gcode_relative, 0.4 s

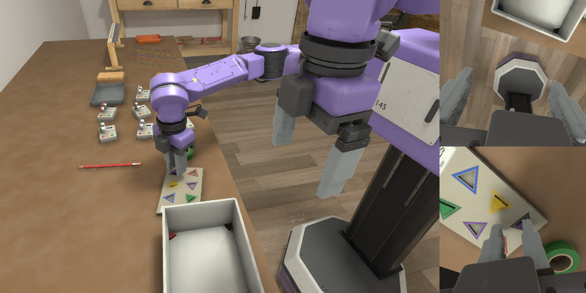R 674 -151 48, 0 0 -100, 53 -85 0, 24. L 562 168 300, 0 0 -100, 0 -100 0, 94. Camera 763 374 520, -29 -74 -61, -94 35 2

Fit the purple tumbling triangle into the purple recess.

T1 G91 G1 X0.8 Y-6.0 Z-5.2 A0.2 B-0.1 C1.0 S24.0
